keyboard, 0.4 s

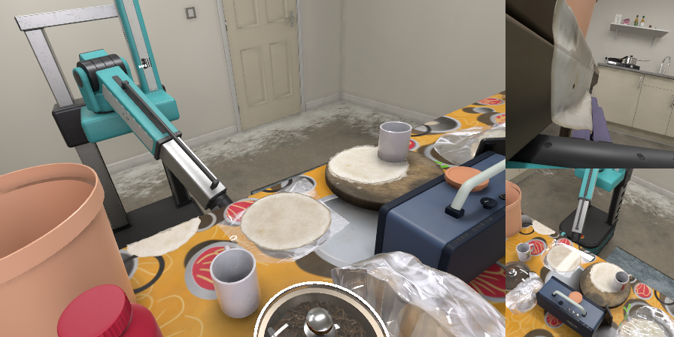R -342 584 582, -79 -12 -60, -60 -5 80, 2. Camera 1246, -6 50 87, 99 12 0

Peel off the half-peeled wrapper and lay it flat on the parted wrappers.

> a3 r4 w6 i6 e1 j4 x1
